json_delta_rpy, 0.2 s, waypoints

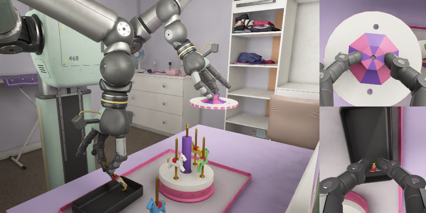R 500 -159 106, -4 -14 -99, -99 -9 5, 1, tips 0 -10 145, 23 89 139, 0 10 147, -23 89 139. L 548 204 243, 56 14 -81, 17 -98 -5, 26, tips 0 23 145, 23 -87 141, 0 -21 146, -23 -77 145. Camera 950 -429 373, -69 68 -23, 70 71 0

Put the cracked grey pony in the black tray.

{"right": {"position": {"x": 1.9, "y": -12.1, "z": -16.0}, "rotation": {"roll": 0.0, "pitch": -0.1, "yaw": 0.0}, "grip": 0.00, "thumb": {"thumb_x": 0.0, "thumb_y": 4.5, "thumb_z": -1.5}, "index": {"index_x": 0.0, "index_y": 0.2, "index_z": -0.1}, "middle": {"middle_x": 0.0, "middle_y": -6.1, "middle_z": -2.2}, "ring": {"ring_x": 0.0, "ring_y": 0.2, "ring_z": -0.1}}, "left": {"position": {"x": -0.1, "y": 0.4, "z": 0.1}, "rotation": {"roll": -0.1, "pitch": 0.0, "yaw": 0.0}, "grip": 0.09, "thumb": {"thumb_x": 0.0, "thumb_y": -10.4, "thumb_z": -3.9}, "index": {"index_x": 0.0, "index_y": -2.4, "index_z": -1.3}, "middle": {"middle_x": 0.0, "middle_y": 15.0, "middle_z": -5.1}, "ring": {"ring_x": 0.0, "ring_y": 0.1, "ring_z": 0.1}}}
